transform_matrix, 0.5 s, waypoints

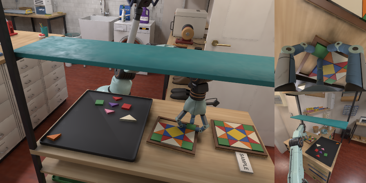R 405 -501 17, 0 1 -100, -14 -99 -2, 39, tips 0 -24 132, 26 13 133, -26 14 132. Base. Camera 304 -1233 547, -16 87 -47, 98 21 4
matrix: 0.990 -0.142 0.003 0.405 -0.142 -0.990 0.015 -0.501 0.001 -0.015 -1.000 0.017; gripper: 0.039; thumb: 0.000 -0.024 0.132; index: 0.026 0.013 0.133; middle: -0.026 0.014 0.132
base: 0.000 0.000 0.000

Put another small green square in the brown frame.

matrix: 0.990 -0.142 0.003 0.405 -0.142 -0.990 0.014 -0.501 0.001 -0.015 -1.000 0.018; gripper: 0.047; thumb: 0.000 -0.030 0.132; index: 0.028 0.015 0.133; middle: -0.028 0.015 0.132
